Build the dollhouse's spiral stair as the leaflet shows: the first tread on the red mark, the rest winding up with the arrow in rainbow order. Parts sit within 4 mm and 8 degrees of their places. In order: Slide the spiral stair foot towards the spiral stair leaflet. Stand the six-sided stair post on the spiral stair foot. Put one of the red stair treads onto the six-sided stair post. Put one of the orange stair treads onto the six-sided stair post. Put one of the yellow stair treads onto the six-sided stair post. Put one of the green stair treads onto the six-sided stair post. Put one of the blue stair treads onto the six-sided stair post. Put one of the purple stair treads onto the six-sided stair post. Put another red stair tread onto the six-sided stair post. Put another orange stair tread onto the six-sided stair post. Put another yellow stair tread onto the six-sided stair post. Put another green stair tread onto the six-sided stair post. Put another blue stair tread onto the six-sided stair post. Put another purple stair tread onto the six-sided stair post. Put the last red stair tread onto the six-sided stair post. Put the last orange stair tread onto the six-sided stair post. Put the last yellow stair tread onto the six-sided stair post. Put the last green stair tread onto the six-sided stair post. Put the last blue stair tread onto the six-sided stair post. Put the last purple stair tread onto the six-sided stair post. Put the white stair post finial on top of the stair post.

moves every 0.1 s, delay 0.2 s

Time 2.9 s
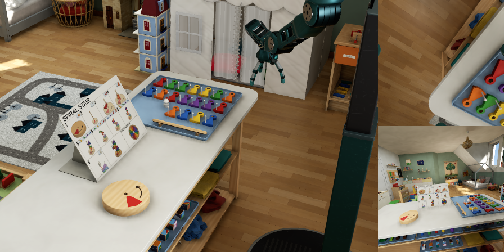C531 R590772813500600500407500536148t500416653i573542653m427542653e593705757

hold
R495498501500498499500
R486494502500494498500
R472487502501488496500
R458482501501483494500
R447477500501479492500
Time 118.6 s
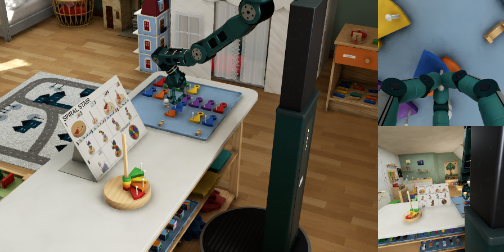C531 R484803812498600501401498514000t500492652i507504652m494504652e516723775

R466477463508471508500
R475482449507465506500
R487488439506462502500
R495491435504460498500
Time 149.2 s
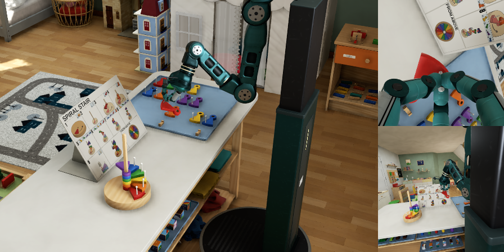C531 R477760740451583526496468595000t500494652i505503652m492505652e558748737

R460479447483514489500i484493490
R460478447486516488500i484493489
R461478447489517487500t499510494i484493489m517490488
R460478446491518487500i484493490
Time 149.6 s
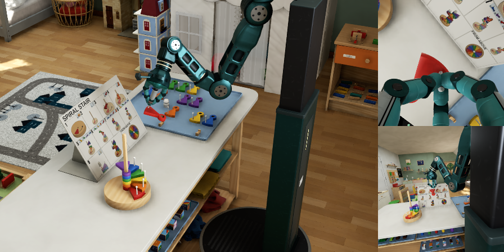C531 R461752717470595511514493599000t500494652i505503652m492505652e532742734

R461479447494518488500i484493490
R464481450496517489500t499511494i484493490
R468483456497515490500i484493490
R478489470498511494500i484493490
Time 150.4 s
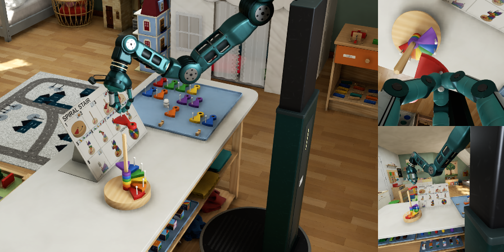C531 R437740681502600504551495586000t500494652i505503652m492505652e499715713

Rt499511494i484493490
Ri484493490
Rt499510495i484494490
R496500498t499510495i484494490m517490488
R489501493500501500500t499511494i484494490
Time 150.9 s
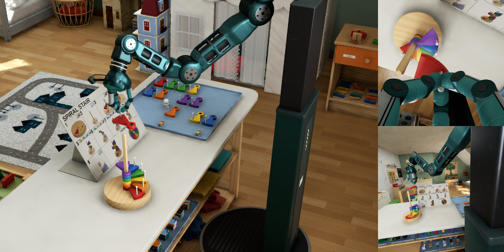C531 R437740681502600504552496586000t500494652i505503652m492505652e499715713

R485501489t499511494i484494490
R486501489t499511494i484494490
R490502492500500501500t499511494i484494490
R496505497t499511494i484494490
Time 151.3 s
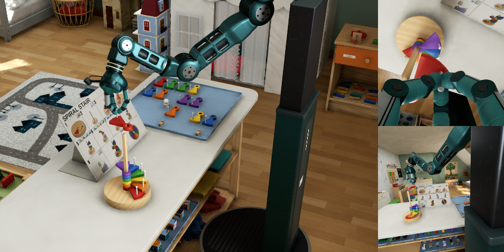C531 R433740679502600504552496585000t500494652i505503652m492505652e497711712

R500506500t499511494i484494490
R501507501t499511494i484494490m517489488
R500508500t499511494i484494490m517489488
R500509500t499511494i484494490m517489488
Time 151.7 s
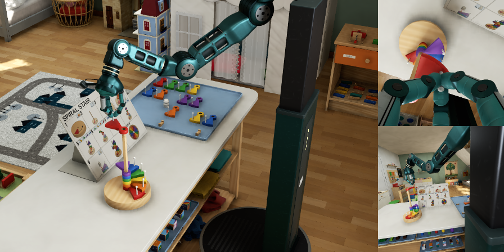C531 R431742676501600504552496585000t500494652i505503652m492505652e496709711

R500510500t499511494i484494490m517489488
R500511500t499511494i484494490m517489488
R500509500t499511494i484494490m517489488
R500504500t499511494i484494490m517489488
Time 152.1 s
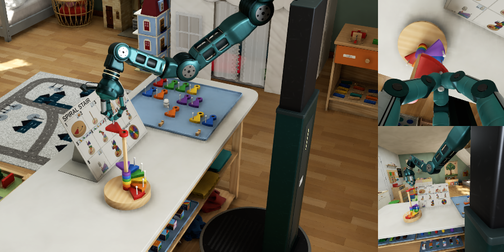C531 R431746677501600504552496585000t500494652i505503652m492505652e497711711

Rt499511494i484494490m517489488
Rt499510494i484494490m517489488
Rt499510494i484494490m517489488
R500502500t499511494i484494490m517489488
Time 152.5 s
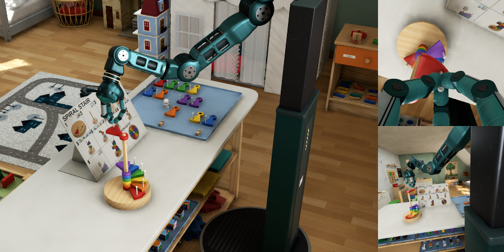C531 R431748677501600504552496585000t500494652i505503652m492505652e497712711

R500505500t499510495i484494491m517489488
R500511500t499510495i484494491m517489488
R500517500t499510495i484494491m517489488
R501522500499500500500t499511494i484494490m517489488
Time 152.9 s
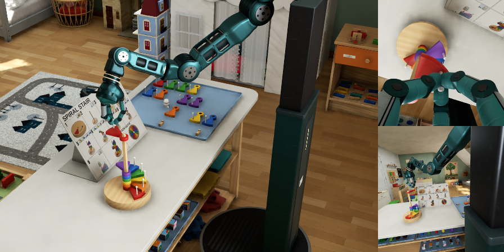C531 R430750677501600504552496585000t500493652i506503652m492505652e498712711

R501525500t499511494i484494490m517489488
R500525500499500500500t499510494i484494490m517489488
R500525500t499510494i484494490m517489488
R500525500t499510494i484494490m517489488
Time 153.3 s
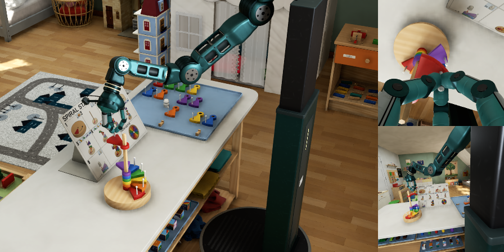C531 R431760676501600503552496585000t500494652i506503652m492505652e499715712

R500524499499500500500t499510495i484494490m517489488
R501524499t499510495i484494490m517489488
R500524500499500500500t499510495i484494490m517489488
R500523500t499511494i484494490m517489487
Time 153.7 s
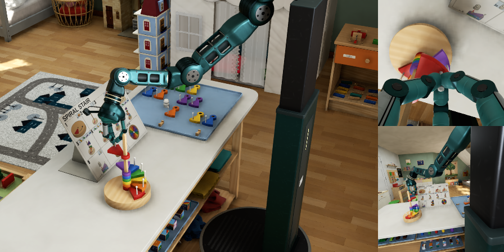C531 R431771676502600502552497585000t500493652i505503652m492505652e500716713

R500521500t499511494i484494490m517489487
R501518500t499510494i484494490m517489488
R500515500t499510494i484494490m517489488
R500512500t499510494i484494490m517489488
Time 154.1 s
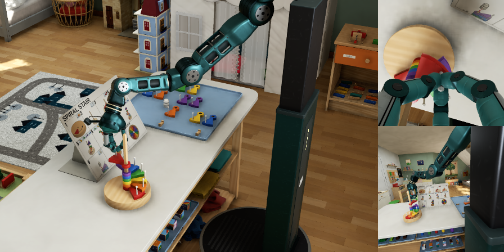C531 R431781676502600502552497585000t500494652i506503652m492505652e501717713

R499509500t499510495i484494490m517489488
R499507500t499510495i484494490m517489488
R499504501t499510495i484494490m517489488
R499502501t499511494i484494490m517489488
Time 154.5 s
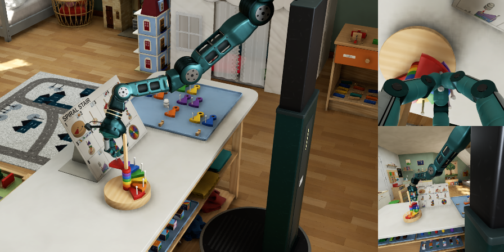C531 R431785676502600502552497585000t500494652i505503652m492505652e500716713

Rt499510494i484494490m517489488
Rt499510494i484494490m517489488
Rt499510494i484494490m516489488
Rt499510495i484494490m516489488
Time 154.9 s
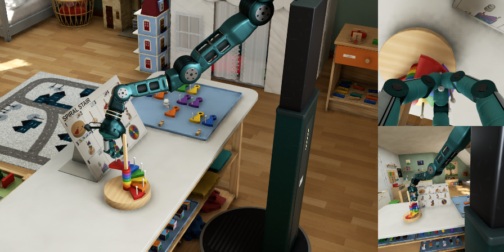C531 R430787676502600502552498585000t500494652i505503652m492505652e499715713

Rt499505498i492497496m509494495
Rt500500501i499500500m501500500
Rt500499500i501500500m499500500
Rt500499499i501501499m499501499
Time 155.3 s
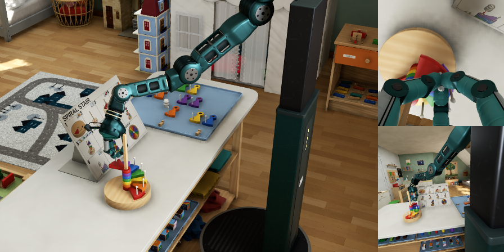C531 R430787676502600502552498585000t500493652i506503653m492505652e499715713

Rt500498499i501501499m499501499
Rt500497499i502501499m498501499
Rt500491500i509505500m492505500
Rt500491501
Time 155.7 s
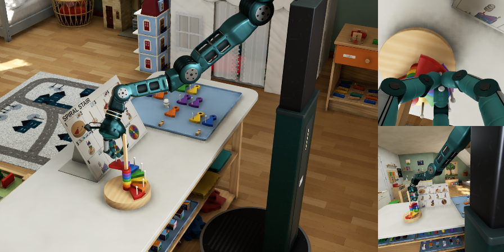C531 R430787676502600502552498585003t500491652i508504652m490506652e499715713

Rt500493501m495503501
Rm499501501
hold
R500499500t500499500
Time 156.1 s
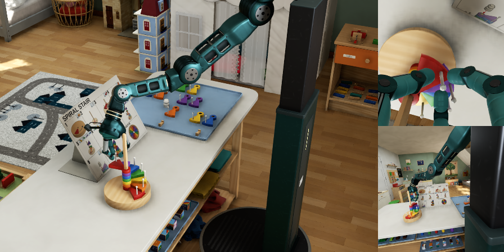C531 R430787676502600502552498585021t500482653i516509652m483510652e499715713

R500497500
R500495500
R498487503
R495478508
R495475519500498500500
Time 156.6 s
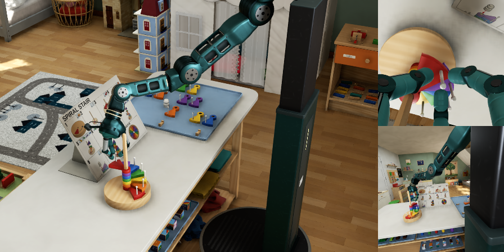C531 R430785676502600502552498585022t500481653i516509652m483510652e499715713

R499479533500495501500
R507490547501491502500
R516502557502487503500
R523510561502485504500
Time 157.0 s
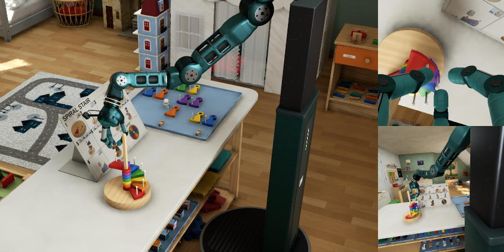C531 R429776684501600502549498587022t500481653i516509652m483510652e500718718

R526513562503484504500
R526514563504484503500
R525515563504484503500
R525515563505484503500
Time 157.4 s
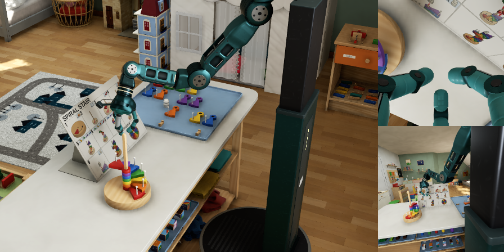C531 R437779710493600504530498595022t500481653i516509652m483510652e511731731

R525514562505484503500
R525514562506484502500
R525514563507485502500
R525514563507485502500
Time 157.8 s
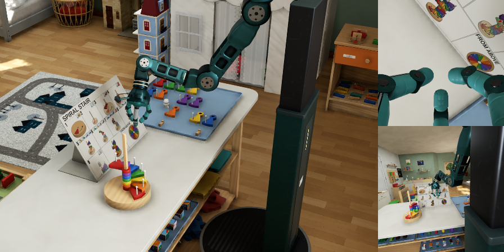C531 R448785738486599508507493600022t500481653i516509652m483510652e521737742

R525514562507485502500
R525514562508485501500
R525514562509485501500
R525514562508485500500
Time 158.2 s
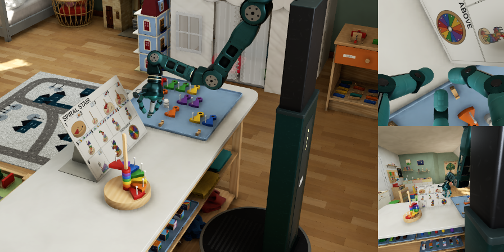C531 R459790765480597514484483597022t500481653i516509652m483510652e528740750

R524514563508485498500
R523515561506486496500
R521516557503487494500
R516518547502489493500
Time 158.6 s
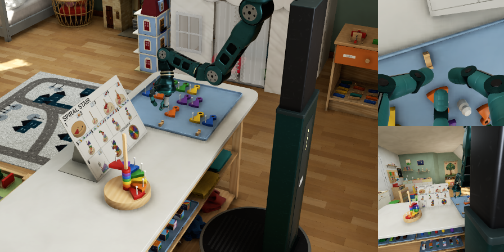C531 R469796793475595519463472589022t500481653i516509652m483510652e531739759

R509521532501493495500
R503520517500496497500
R501514507
R500507501
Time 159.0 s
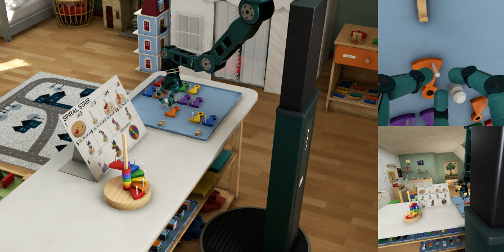C531 R477805813480596518447474581022t500481653i516509652m483510652e526731772

R500503500
hold
hold
hold
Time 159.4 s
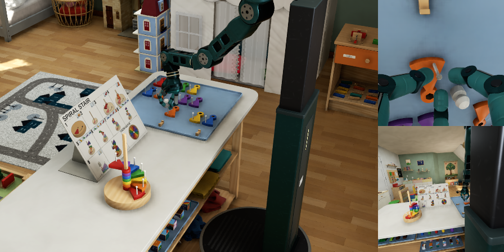C531 R477809814481597517445475580022t500481653i516509652m483510652e523728775

R499510500t500505500i496498500m504498500
R499518500500501500500
R499513500t500505500i496498500m504497500
Rt500505500i496497500m504497500
